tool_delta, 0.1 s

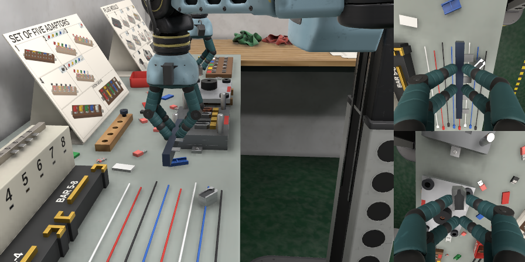R -4 256 1116, -2 100 7, -99 -1 -14, 15, tips 19 -16 131, 19 15 131, -19 6 128, -19 -6 128. L -43 257 626, 0 100 0, 99 0 -11, 5, tips 19 11 130, 19 -10 130, -19 -10 130, -19 11 130. Base. Camera 392, -1 39 92, 100 2 0

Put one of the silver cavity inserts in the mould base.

R532505498498500477485t500507498i498488496m500498499r500502499 L500500499500500500495t500477487i500537472m500538470r501462471 B500500500
